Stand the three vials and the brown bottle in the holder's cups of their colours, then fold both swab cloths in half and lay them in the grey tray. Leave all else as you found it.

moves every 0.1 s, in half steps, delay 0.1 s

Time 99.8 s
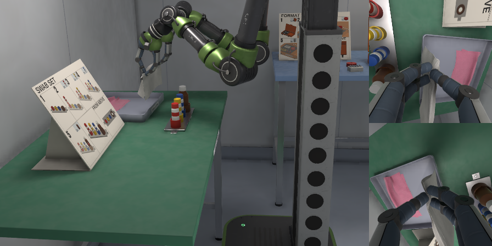C519 R469598743481598509588521458000t500489645i512503647m488505647e570590728 L458598695480598505404479520000t500507646i512494647m488494647e542586636

hold
hold
hold
hold
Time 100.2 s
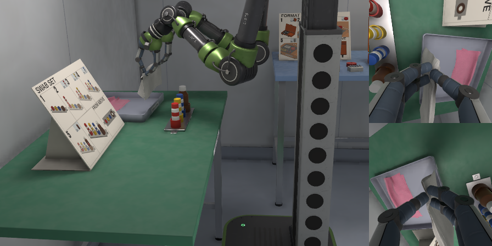C519 R469598744481598509588521458000t500489645i512503647m488505647e570590728 L458598696479598504404479520000t500507646i512494647m488494647e542586636

R503520500 L504520498500490494500
R506544502500498500500 L506544502498480487500
R506574505 L507574504497472482500
R504592504500496500500 L506592505497470482500
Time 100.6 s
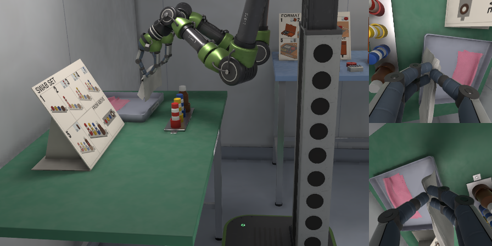C519 R469602744481598509588521458000t500489645i512503647m488505647e573590728 L459603696484599503402483514000t500507646i512494647m488494647e541586637

R493600505 L495598503499470480500
R480596504 L478596504500472482500
R454580507 L452580506501480487500
R434564511 L430564510
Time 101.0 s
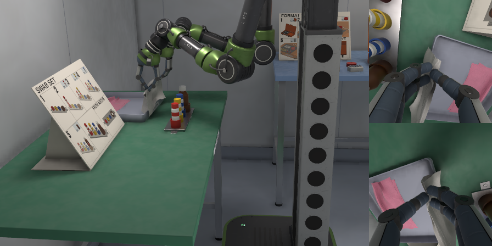C519 R468617746481598508589520459000t500489645i512503647m488505647e577590728 L458617698493600500400493499000t500507646i512494647m488493647e539585639

R421550513 L420552512
R420546515 L417548512
R424546513 L424548510
R428546511 L428548509
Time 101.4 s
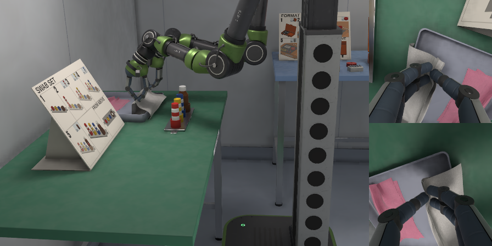C519 R454628748482598508589520459000t500489645i512503647m488505647e564589729 L444628701497600500400497494000t500507646i512494647m488493647e528580646

R433548510 L431550508
R435548510 L434550508
R441546509 L441548506
R451538507 L451540504
